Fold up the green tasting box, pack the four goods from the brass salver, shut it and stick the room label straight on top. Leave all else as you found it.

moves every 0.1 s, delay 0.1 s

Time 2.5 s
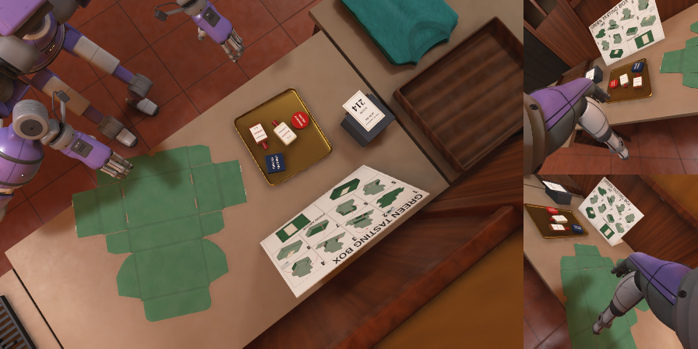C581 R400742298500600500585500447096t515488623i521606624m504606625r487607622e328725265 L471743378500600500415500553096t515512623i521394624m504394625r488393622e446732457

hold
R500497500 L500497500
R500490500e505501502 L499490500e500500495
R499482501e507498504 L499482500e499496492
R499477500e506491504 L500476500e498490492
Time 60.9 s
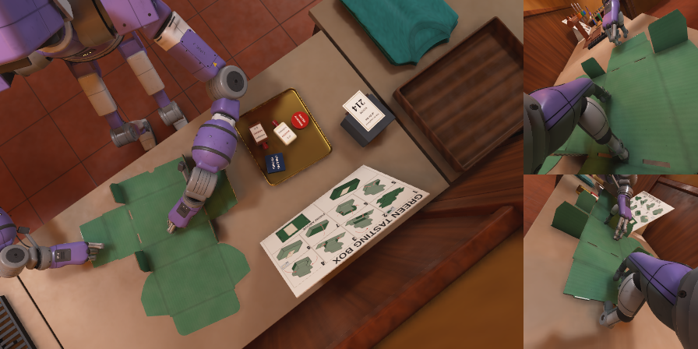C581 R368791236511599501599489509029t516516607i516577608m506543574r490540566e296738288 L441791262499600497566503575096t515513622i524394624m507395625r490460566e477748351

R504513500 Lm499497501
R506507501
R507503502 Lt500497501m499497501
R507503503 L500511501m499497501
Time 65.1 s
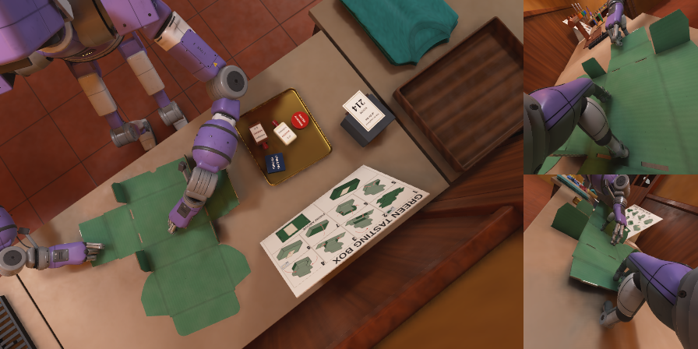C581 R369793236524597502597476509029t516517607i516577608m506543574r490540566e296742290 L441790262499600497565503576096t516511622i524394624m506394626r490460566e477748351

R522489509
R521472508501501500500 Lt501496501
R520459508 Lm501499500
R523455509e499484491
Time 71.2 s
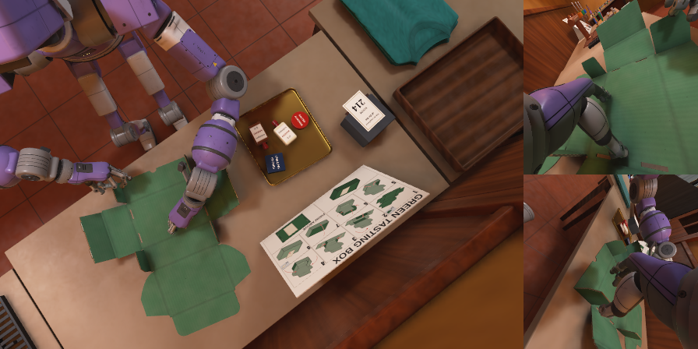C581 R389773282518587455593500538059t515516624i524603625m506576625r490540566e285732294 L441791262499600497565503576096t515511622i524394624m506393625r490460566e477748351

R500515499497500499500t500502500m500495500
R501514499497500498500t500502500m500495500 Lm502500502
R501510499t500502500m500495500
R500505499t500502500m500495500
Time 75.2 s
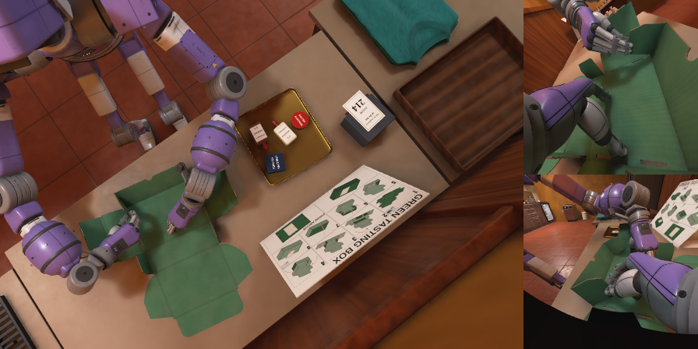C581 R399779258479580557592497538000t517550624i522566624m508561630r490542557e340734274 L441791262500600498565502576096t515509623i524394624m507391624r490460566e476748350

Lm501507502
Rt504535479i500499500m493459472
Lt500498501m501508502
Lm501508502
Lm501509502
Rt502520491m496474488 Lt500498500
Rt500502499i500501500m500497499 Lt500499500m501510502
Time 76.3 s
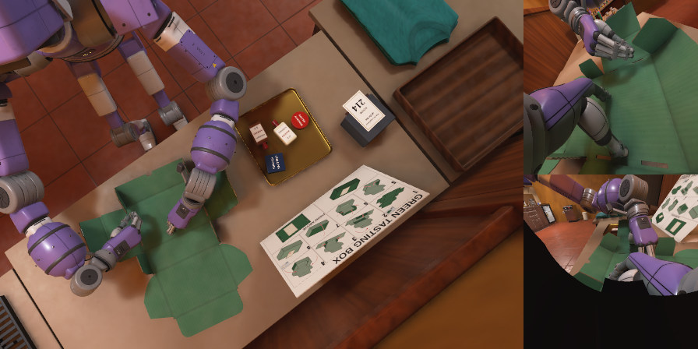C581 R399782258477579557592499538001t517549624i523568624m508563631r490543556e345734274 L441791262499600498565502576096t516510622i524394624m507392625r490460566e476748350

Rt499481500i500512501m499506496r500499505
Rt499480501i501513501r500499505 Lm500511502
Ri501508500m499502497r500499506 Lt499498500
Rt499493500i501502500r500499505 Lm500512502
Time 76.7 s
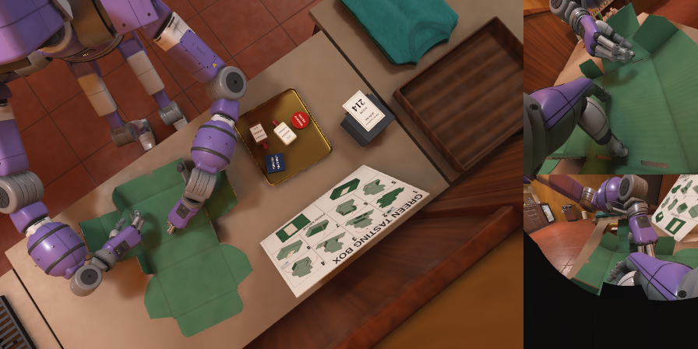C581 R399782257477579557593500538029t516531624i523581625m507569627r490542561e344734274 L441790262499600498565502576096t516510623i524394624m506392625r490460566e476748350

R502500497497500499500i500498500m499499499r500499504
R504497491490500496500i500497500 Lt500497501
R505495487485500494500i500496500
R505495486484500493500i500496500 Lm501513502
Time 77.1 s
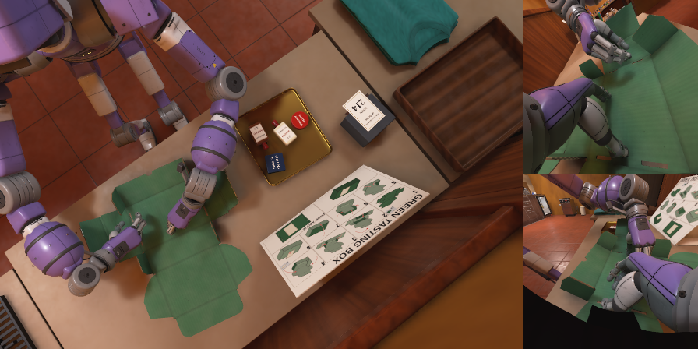C581 R400781255480585549593500538032t515527624i524579625m506568625r490540566e342734274 L440790262499600497565503576096t515510623i524394624m506392625r490460566e476748350

R506496486483500493500i500495500e482495496
R507496485483500493500i500495500
R506496486484500493500i500496500 Lt499498500
R506496486484500493500i500496500
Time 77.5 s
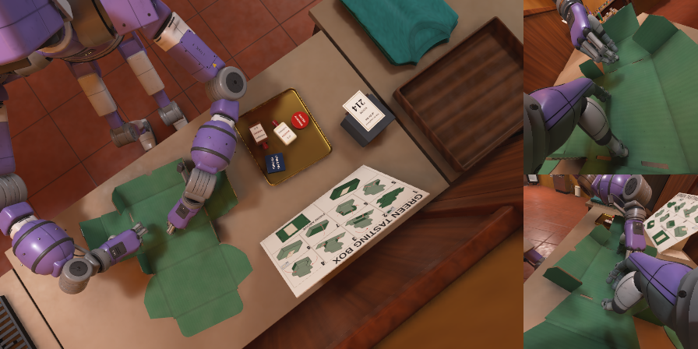C581 R403779248489596526592500538029t515527624i524573625m506568625r490540566e335732273 L440790262499600498565503576096t515510623i524394624m506393625r490460566e476748350

R506496486484500493500i500496500 Lm501513502
R507497485483500493500i500496500
R508498481484500493500 Lm501513502
R510499475488500495500
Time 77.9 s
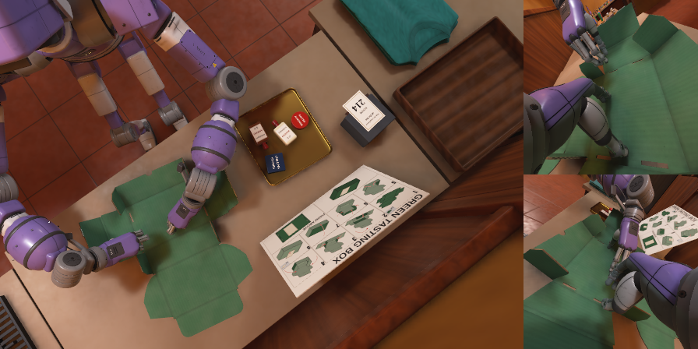C581 R406778241499600502592500538027t515527624i524568625m506568625r490540566e329732273 L441790262499600497565503576096t515510622i524394624m506395625r490460566e476748351

R513501469492501497500
R515503467 Lm501508502
R512503473499500499500 Lm501506502
R506502487 Lm500504502
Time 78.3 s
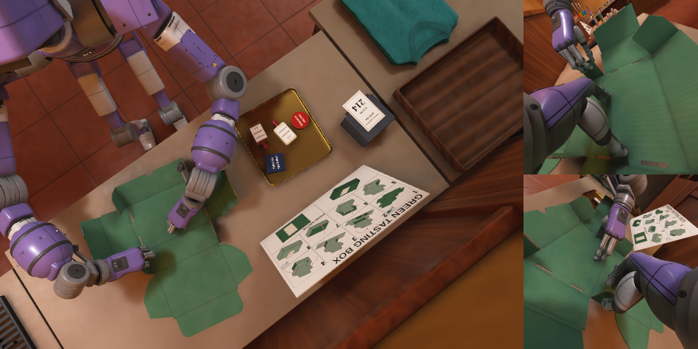C581 R411778228503600492593500538026t515527624i524568625m506568625r490540566e337730272 L441790262499600497565503576096t516510623i524394624m507399625r490460566e477748351

R501501496 Lm500503502
Lm500502502
Lm500501502
Lm500500501
Lm500499501
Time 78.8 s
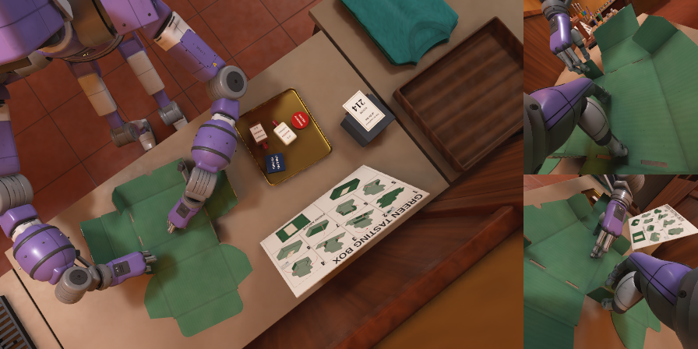C581 R412778226504600492593500538026t515527624i524568625m506568625r490540566e341729272 L441790262499600497565503576096t515509623i524394624m506399626r490460566e477748351

Lm500498501
Lm501497501
Lm501496501
Lm501495501
Lm500494501
R502502496500499500500t500504500i500495500m500495500 Lm500493501
R505503489500497500500 Lm500492500
R507503488500496500500i500495500m500495500
R505502493t500503500i500495500m500495500 Lm500491499
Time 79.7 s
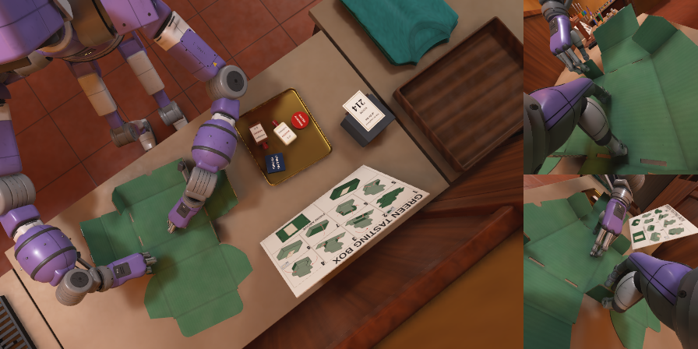C581 R412778224504600492592500540020t515529624i524564625m506564625r490540566e344728272 L441790262499600497565503576096t515508623i524394624m506398626r490460566e477748351

Rt500503500i500495500m500495500 Lm500490499
Rt500503500i500495500m500495500 Lm500491499
Rt500504500i500495500m500495500
Rt500504500i500495500m500495500 Lt500499500
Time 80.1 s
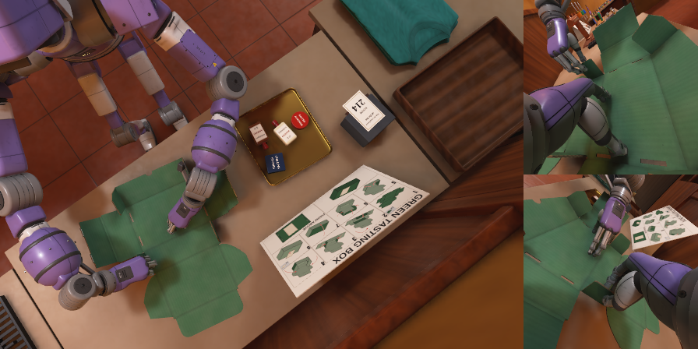C581 R413779223504600492591500542010t515533624i524558625m506558625r490540566e349726272 L441790262499600498565502576096t515508623i524394624m506391625r490460566e477748351

Rt500504500i500494500m500495500
Rt500504500m500496500 Lm500499500
R500500500497500499500t500502500m500497500 Lm500500501
R498499504491500496500t501514495i498493497m500494496r500500499 Lt501500500m500501501
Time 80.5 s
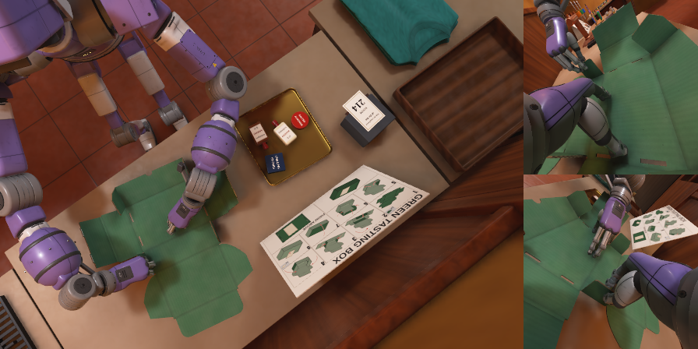C581 R413779223504600492591500541001t515536625i524552626m506552626r490540566e349726272 L441791262499600498565502576096t515508623i524394624m507389625r490460566e476748350

R496498508487500494500t504530485i496485493m499486491r500500497e453515502 Lm500502501
R495497510485500493500t506542474i494479488m498481486
R495497510485500493500t506540475r500500497 Lm499503501
R495498510485500493500t507540476i492479489m499481488r500500497
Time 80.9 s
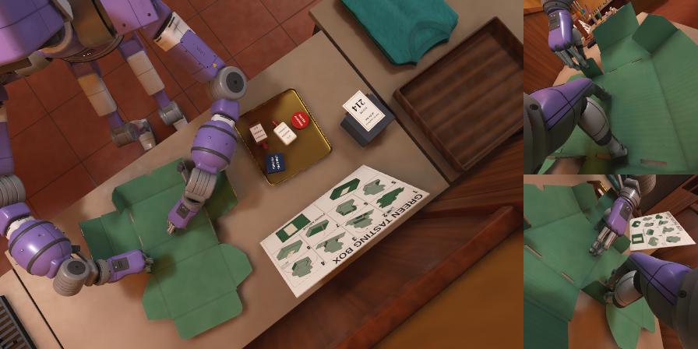C581 R412778225511596474591501541000t515539624i525550625m505551624r490540563e332731272 L441791262499600498566502576096t515509622i524394624m507390625r490460566e477748350

R495498511485500492500 Lm499504502
R495499512485499492500r500500497 Lm499505502
R494501512485499493500
R494502513484500493500i493478488r500501497 Lm499506502
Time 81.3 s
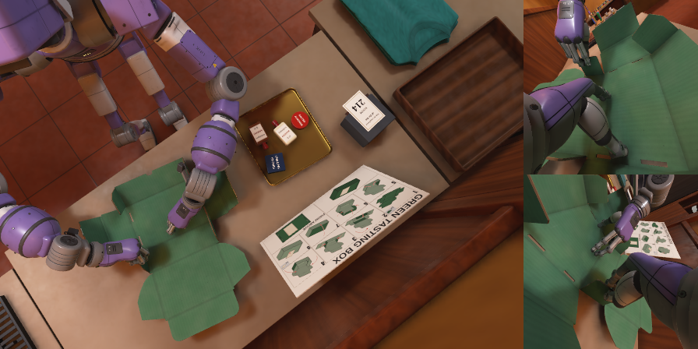C581 R411776228521586454591500541000t515539623i524551625m507551625r490540560e318736277 L441791262499600498566502575096t515509622i524394624m507390625r490460566e476748350

R493503513485500493500
R493505515485500493500 Lm499507502
R493507516486500494500r500501499 Lm499508502
R492509517487500495500
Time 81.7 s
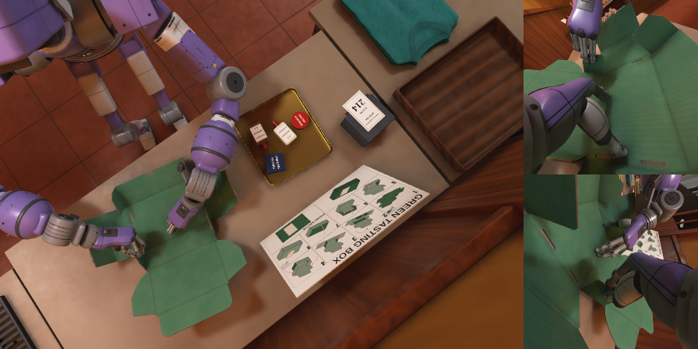C581 R408775233530570435591499541000t515539623i524551625m507551625r490541557e306740283 L441791262499600498566502575096t515510622i524394624m507390625r490460566e476748350

R491511517490500496500 Lm499509502
R491513517494500497500
R494512513497500499500 Lm498510502
R496509507
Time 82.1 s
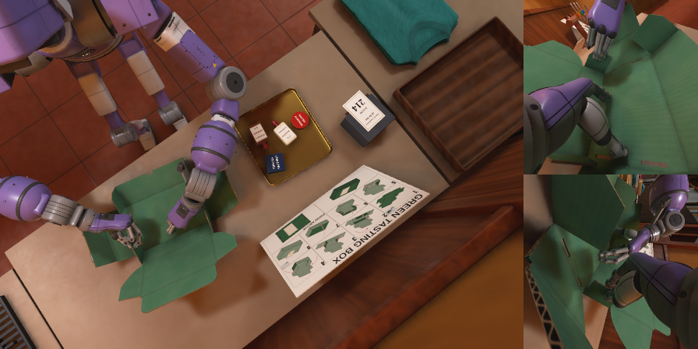C581 R405777240535556425591499542000t515539623i524551625m507551624r490542556e299744290 L441791262499600498566502575096t515510622i524394624m507391625r490460566e476748350

R498507502 Lm498511502
hold
Lm499512503
hold
Lm499513503
hold
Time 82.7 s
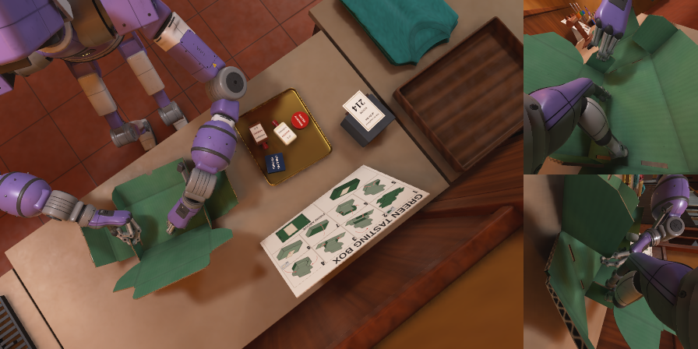C581 R405778242536554424591500542000t515539623i523551625m507550624r490543556e298745292 L440791262499600498566503575096t515510622i524394624m506392625r490460566e476748350

Rt508540475r500501499 Lm499513502
Lm499514502
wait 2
L501496504t500489504i500503501m499511501
L499481505502500499500t500483503i500508501m500512500
L490467507499502501500t500484501i500513501m501511499
L479462511497504504500t500492499i500512500m501511499
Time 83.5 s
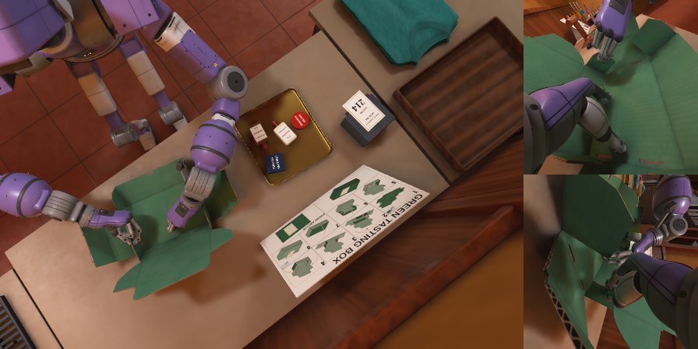C581 R405778242536554424591500542000t515539623i523551625m507550624r490543555e297745292 L440787263500600499566501575086t515501625i524398625m506402626r490460566e477747351

L472464517496505505500t500493499i500511500m500512500
L470471523496506505500t500490500i500511500m500512501
L468485530496505504500t500489500i500512500m500512500
L467498535497504504500t500497500i500511500m500505500e504508521
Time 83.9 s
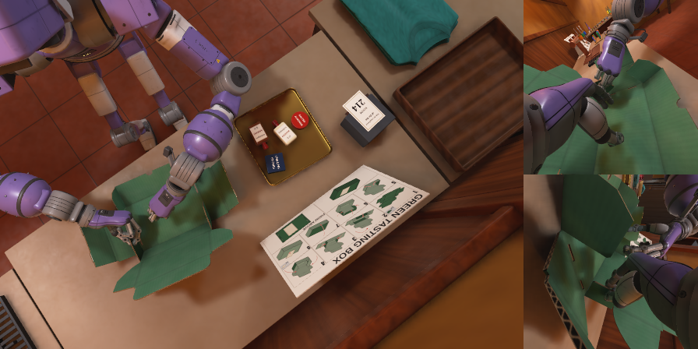C581 R405778242536554424591500542000t515539623i523551625m507550624r490543555e297745292 L429772270493600493571510570058t515488624i524414626m506417625r490460566e480746353

Rt509540475m498482489 L468506538497504504500t500498500i500505500m500505500
L468510540497504504500t500495499i500503499m500504499
L469511539498504504500t501476495i499511498m500513497r500500497
L469512537498504503500t500499500i500501500m500501500r500499500
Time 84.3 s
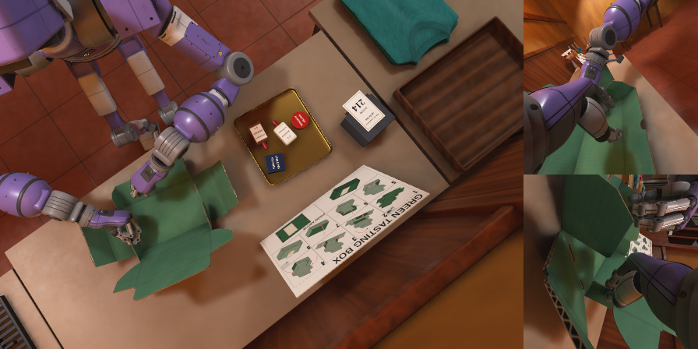C581 R405778242536554424591500542000t515539623i523551625m506551624r490543555e297745292 L415773286488599488574517565042t515482624i524424625m506425625r490460566e481751364

L473519532498503503500r500500501
L479527526499503502500
L490531512
L498530500500501501500
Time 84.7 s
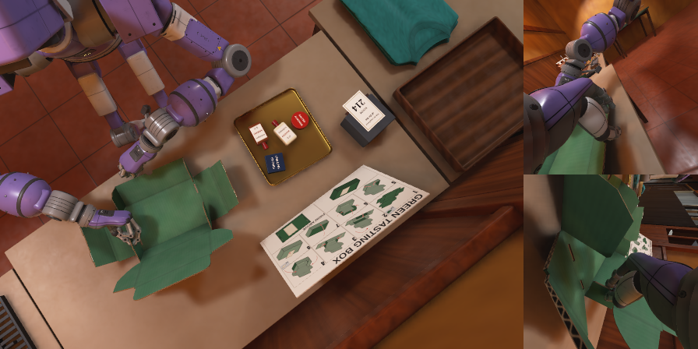C581 R405778242536555424591500542000t514539623i523551625m505551624r490543555e297745292 L404781300483598486576522561038t515479624i524426625m506426625r490460566e479757374

L504518491500500501500
L506502486
L507491484
Rm499483490 L507485485
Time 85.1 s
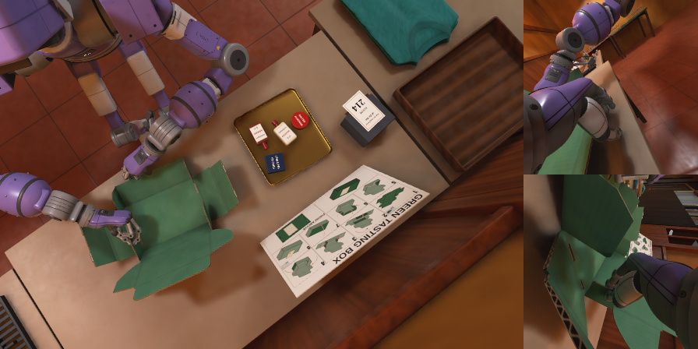C581 R405778242535555424591500542000t514539623i523551625m505551624r490543555e297745292 L404789298482597486577522560040t516480624i524425625m507426625r490460566e477758375

L508485483m499498501
L509487481
L510490480m498497501
R499507501 L510493479
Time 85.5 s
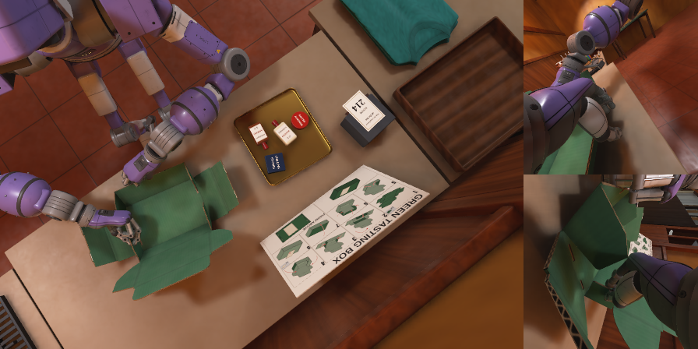C581 R405778242535554424591500542000t515539623i523551625m506551624r490543555e297745292 L407782292482597486577523559039t515481624i524425625m507427625r490460566e478756369

R497509505500501500500 L511496478
R495512509499501500500 L510498479m498498500
R494515510497501499500 L506499487m498498500
R494516509496501498500 L503500495
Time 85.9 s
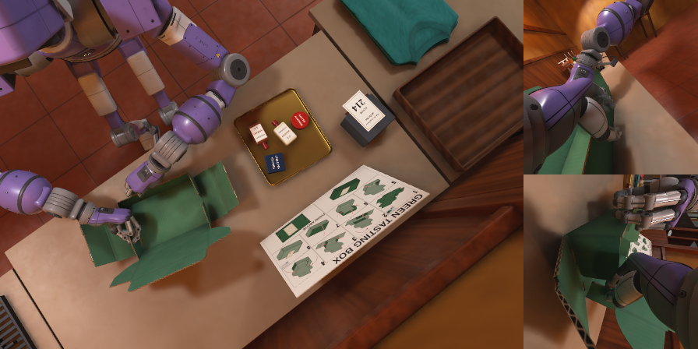C581 R404779244536552423591500542000t514539623i523551625m506550624r490543555e296747294 L410780284482597486577523559041t515481624i524425625m506425625r490460566e478754363

R495518508495501498500
R496519506495501499500
R497515503498501500500
Rt507540475m498481488 Lm500498500
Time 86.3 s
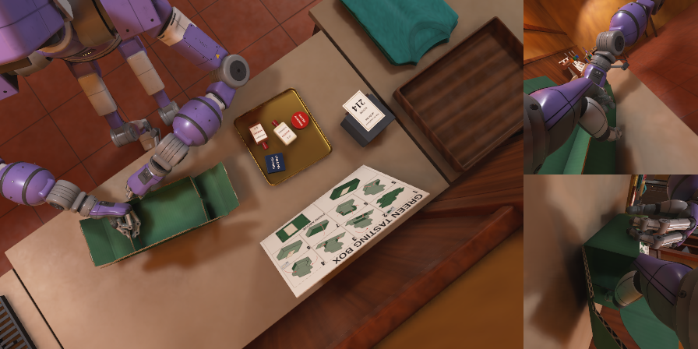C581 R403782247538543418591499541000t515539623i523551625m506551624r490543555e295752301 L411780283482597486577523560040t515481624i524425625m506426625r490460566e478754363

hold
hold
Lm499498501
L502500500
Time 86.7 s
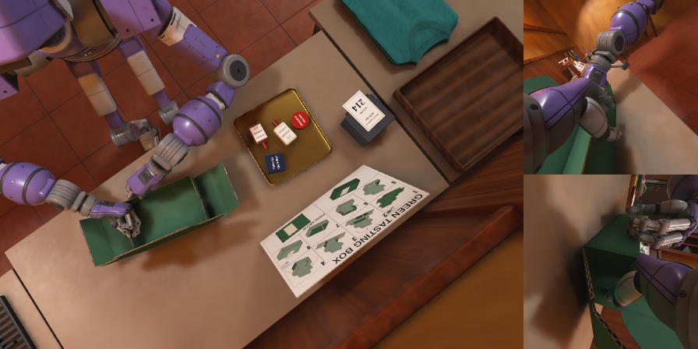C581 R403782247537545419591499541000t514539623i523550625m506550624r490543555e295752301 L411780283482597486577523560040t515481624i524425625m506426625r490460566e478754363

L505499511499502501500
L511499524499504502500
L522499531498505503500
L534498530498504504500m501501499
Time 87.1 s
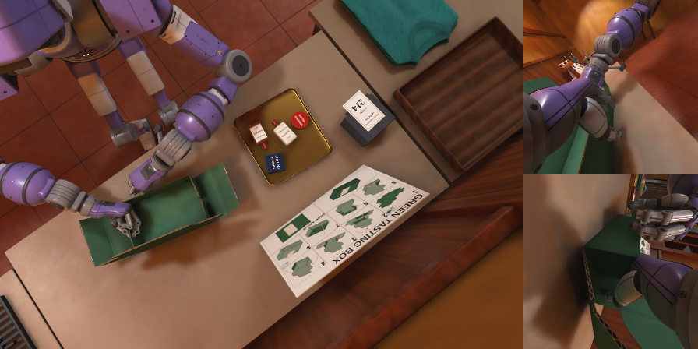C581 R403783247537545419591499541000t514539623i523550625m506550624r490543555e295752301 L413779288480597485578525557041t515481624i524425625m505424626r490460566e481753368

L541498525498503504500
L546498523498503504500
L548499522498503504500
L548499521498503504500
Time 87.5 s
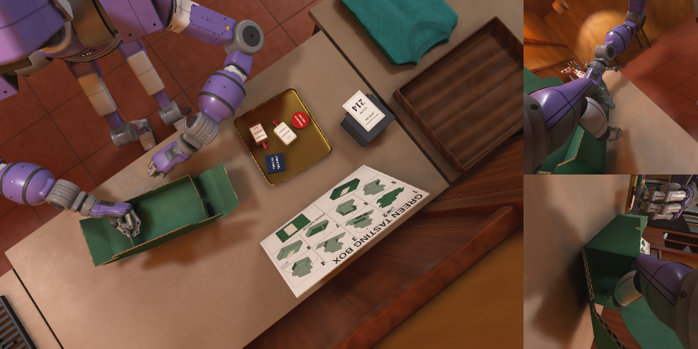C581 R403783247537546419591499541000t514539623i523550625m506550624r490543555e295752301 L430778300474595483580531552041t515481624i524425625m506425625r490460566e489745386

L548499521498503504500
L547498521498503504500
L548498522498504504500e505481520
L547499521498504504500e504484514
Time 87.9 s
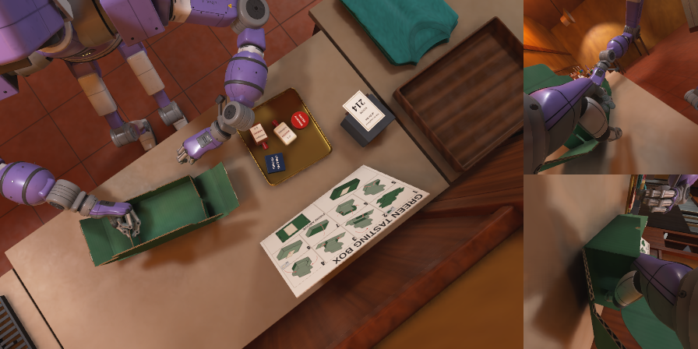C581 R403783247537546419591499541000t514539623i523550625m506550624r490543555e295752301 L450777309468593480580538547041t515481624i524425625m506425625r490460566e493736399

L547499520498503504500e503488509
L547499517499503504500
L547500503499504504500
L544500487498504503500
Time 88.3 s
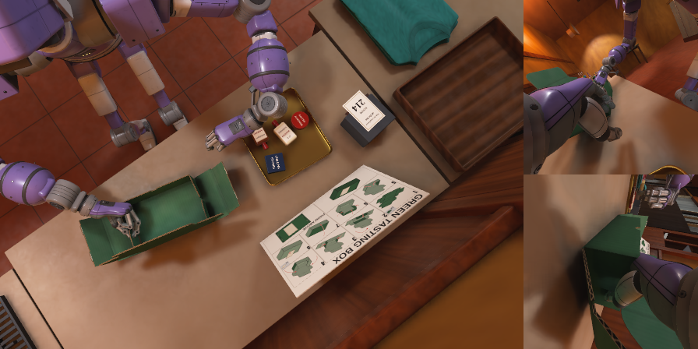C581 R403783247537546419591499541000t514539623i523550625m506550624r490543555e295752301 L471776318461590479579544542041t515481624i524425625m506425625r490460566e494730404

L533501469499504502500
L524501456500504502500
L518502450500504501500
L516501451500504500500
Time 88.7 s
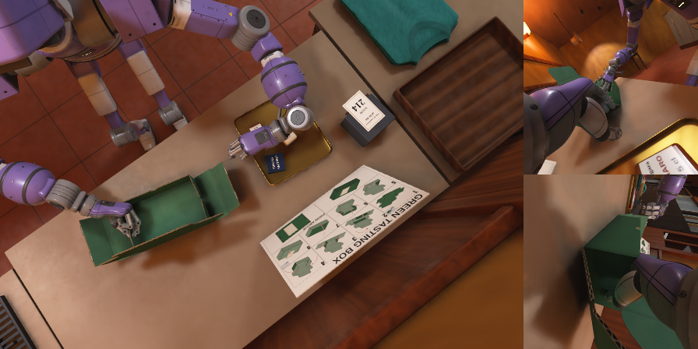C581 R403783247537546419591499541000t514539623i523550625m506550624r490543555e295752301 L486776307455587479579550536041t515481624i524425625m506425625r490460566e493739385

L509500468
L501500487501501499500
hold
hold
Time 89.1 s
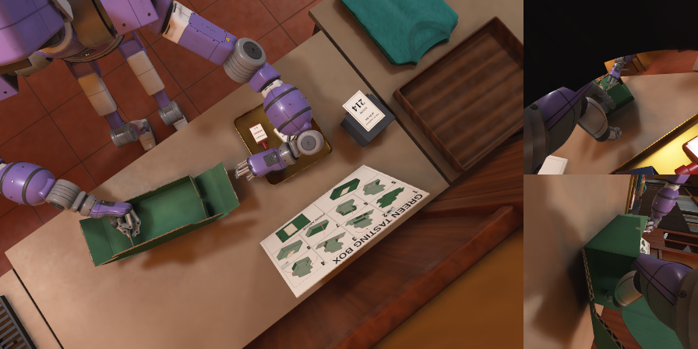C581 R403783247537546419591499541000t514539623i523550625m506550624r490543555e295752301 L490776294453586480580551533041t515481624i524425625m506425625r490460566e490738364

hold
hold
L486500493500500502500t500506500i500494500m500494500
L472499488499500504500t500508500i500492500m500492500e497509506
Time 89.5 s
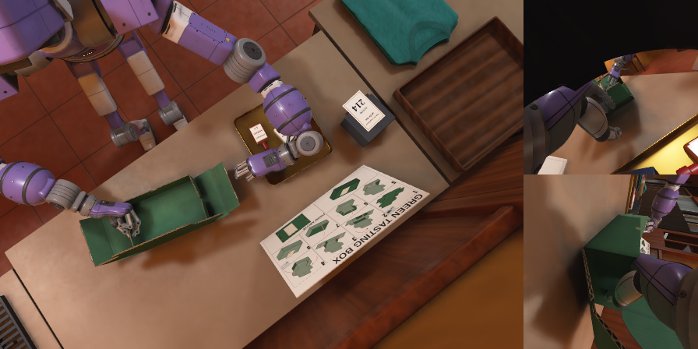C581 R403783247537546419591499541000t514539623i523550625m506550624r490543555e295752301 L490776294454587480580550533041t515481624i524425625m506425625r490460566e490738364

L466498486498500506500e496511506
L467497486497500507500t500504500e494511504
L470497486497500506500
L470497486497500506500
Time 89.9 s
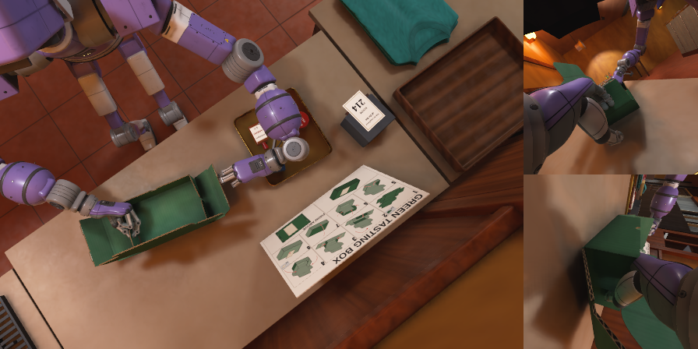C581 R403783247537546419591499541000t514539623i523550625m506550624r490543555e295752301 L477775289448582478576557532056t515488624i524418625m506418625r490460566e488742366

L471497487m500499501
L471497487
L473498488
L473501488
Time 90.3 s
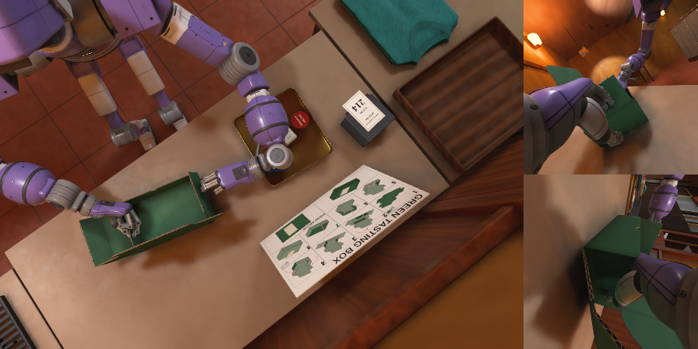C581 R403783247537546419591499541000t514539623i523550625m506550624r490543555e295752301 L465773283443579476573562530057t515489624i524418625m506417626r490460566e485746366

L474502488
L474502489
L478505490m500495501e496504496
L483507492e496503496
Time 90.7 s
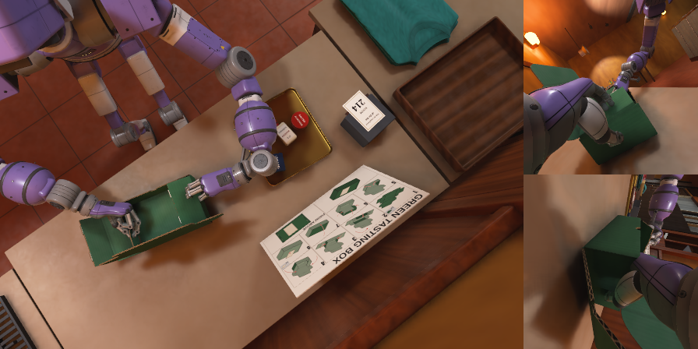C581 R403783247537546419591499541000t514539623i523550625m506550624r490543555e295752301 L454773279443579476573562530056t515489624i524418625m506420625r490460566e482749364

L491510496m500497500e496503498
L496512498
L498514499
L499514499m500501500
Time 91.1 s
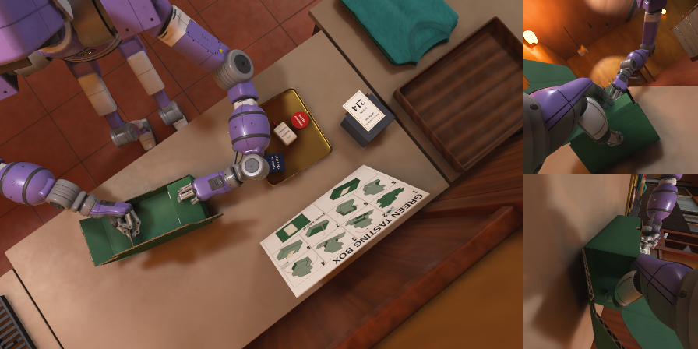C581 R403783247537546419591499541000t514539623i523550625m506550624r490543555e295752301 L449776277443579476572562530058t515489624i524417625m506415625r490460566e481751363

L500514499501500499500m500502500
L500512499501500498500
L500511500m500502500
hold
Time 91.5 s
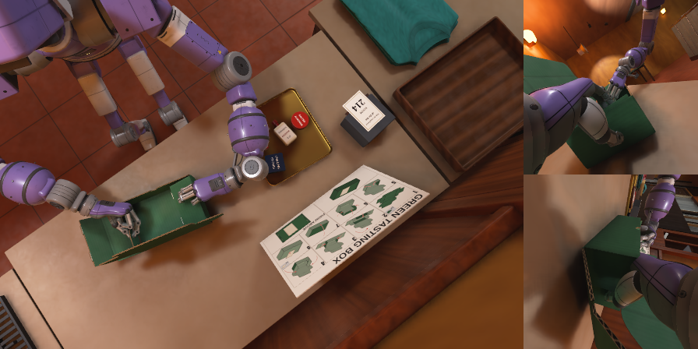C581 R403783247537546419591499541000t514539623i523550625m506550624r490543555e295752301 L449780276444579476573561530059t515489624i524416625m506416625r490459565e480752362

Lm500502500
hold
L499510500503500499500t500497500m500501500
L500510500504500497500t500495500m499500500
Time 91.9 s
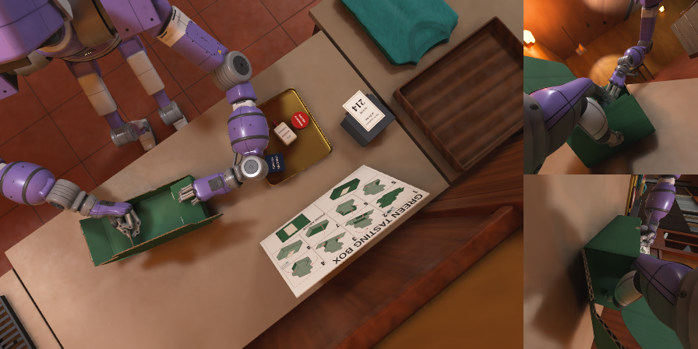C581 R403783247537546419591499541000t514539623i523550625m506550624r490543555e295752301 L449780276445579475574561530058t515489624i524416625m506416625r490459565e480752363

L500510500505500495500t500495500m499500500
L500510500505500494500t500496500
L500510500505500495500t500496500
L501510501505500496500t500496500m501500500
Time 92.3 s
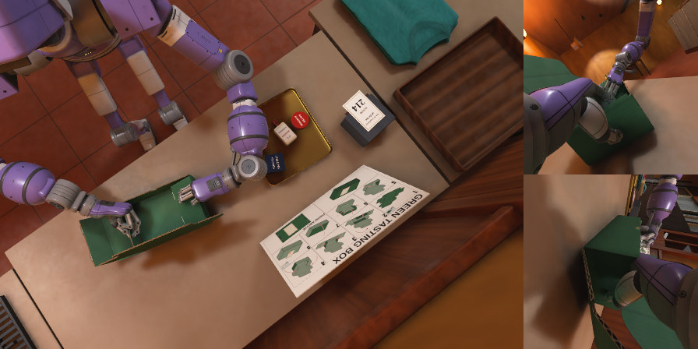C581 R403783247537546419591499541000t514539623i523550625m506550624r490543555e295752301 L449780277450584477578555531054t515485624i524416625m506416625r490459565e481750363

L501510501504500496500
L501509501505500495500t500497500
L501509501505500494500t500497500
L501509501505500494500t499497500i500501500
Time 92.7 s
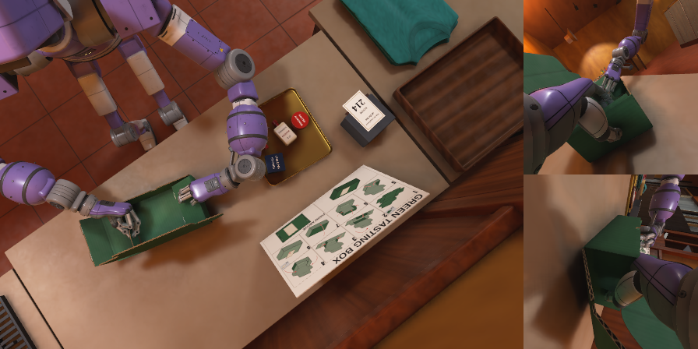C581 R403783247537546419591499541000t514539623i523550625m506550624r490543555e295752301 L450781277457588480581548533050t516481624i524416625m507416625r490459565e482749363

L501509501505500494500t499497500
L502509501505500493500t500497500
L502509501505499493500t500497500
L502508501505499493500t500497500
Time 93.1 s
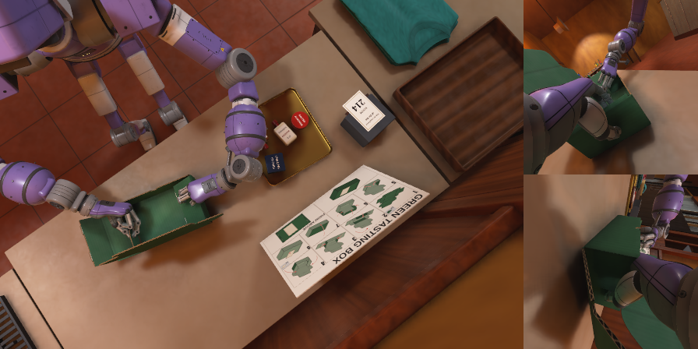C581 R403783247537546419591499541000t514539623i523550625m506550624r490543555e295752301 L450781277466592484586538535047t515478624i524416625m507416625r490459565e484747362

L502508501506500493500t500497500
L501507501506500493500t500497500e504492496
L501506501506500492500t500497500
L502505501505500492500t500497500
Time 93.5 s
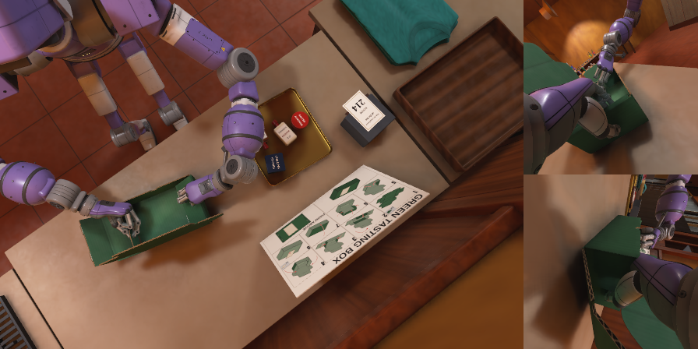C581 R403783247537546419591499541000t514539623i523550625m506550624r490543555e295752301 L451781277476596488589527537043t515474624i524416625m507416625r490459564e485744361

L502505501505500492500t500497500
L502504501t500497500
L501505501503500498500t500497500
L501508501502500498500
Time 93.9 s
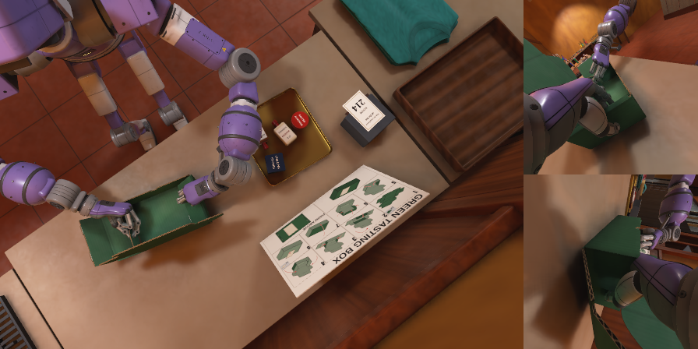C581 R403783247537546419591499541000t514539623i523550625m506550624r490543555e295752301 L452781278486599493591516538040t515470624i524416625m507416625r490460565e486741359

L501512501502500497500t500498500
L501515501503500496500t500498500
L500517501504500496500
L501519501505500495500t500494498i500504500m500504500r500500504
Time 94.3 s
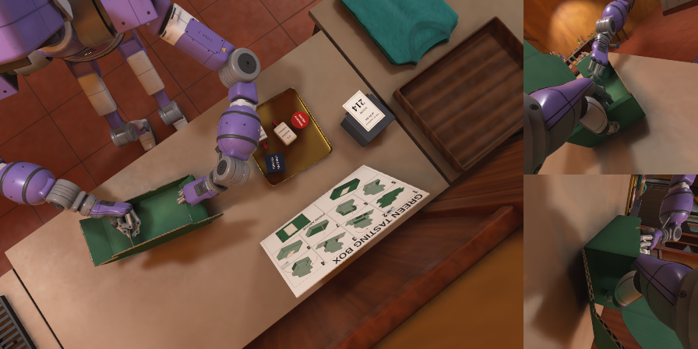C581 R403783247537546419591499541000t514539623i523550625m506550624r490543555e295752301 L452782277490599493592512538037t515468625i524416625m507416625r490459562e486741359

L501520501505500496500r500500503
L502519502t500493497i500505500m500504499
Lt500492498m499503499r500501503
Lt500491498i499504500
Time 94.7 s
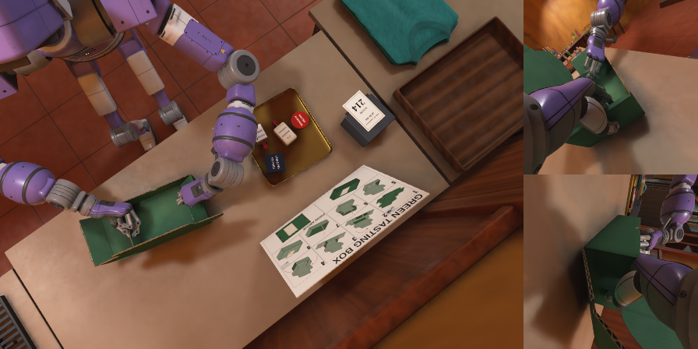C581 R403783247537546419591499541000t514539623i523550625m506550624r490543555e295752301 L451783277496600494592506538034t515468624i524419625m507419625r490458559e486741358

Lt501489497m500502500
Lt501488497i499504500m500503500r500502503
L503516503504499501500t501487496
Lt501486496i500504500m500503500
